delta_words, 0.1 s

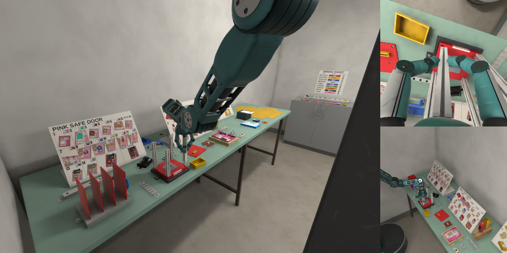R -26 426 800, 0 100 -1, -84 0 -55, 12, tips 0 -16 151, 13 8 151, -10 6 152. Base. Camera 559, 0 35 94, 100 -1 0

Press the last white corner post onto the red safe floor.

R left 2 down 14 away 2 cw 1 tipleft 1 close 12t501513493i490486492m506491495 B500500500
